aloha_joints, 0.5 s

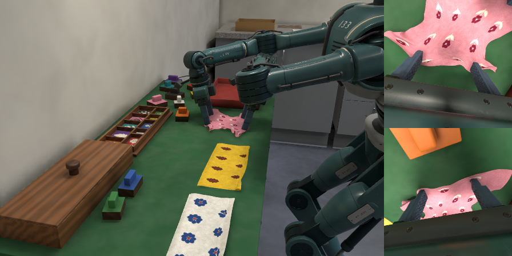R joints 77 -1 -84 47 -94 97 42, 517 -3 15, -25 -2 -97, 9 -100 0, 85. L joints 75 16 -93 111 61 -92 103, 387 5 15, 24 4 -97, 15 -99 0, 92. Torso joints 313. Base. Camera 275 1178 490, 23 -89 -40, -97 -25 0
[1.317, 0.287, -1.624, 1.930, 1.058, -1.598, 1.803, 0.84, 1.350, -0.016, -1.463, 0.812, -1.637, 1.687, 0.736, 0.77, 0.313, 0.000, 0.000, 0.000]

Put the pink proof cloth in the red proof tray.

[1.304, 0.293, -1.629, 1.954, 1.058, -1.596, 1.813, 0.84, 1.348, -0.027, -1.465, 0.773, -1.644, 1.671, 0.717, 0.77, 0.312, 0.000, 0.000, 0.000]
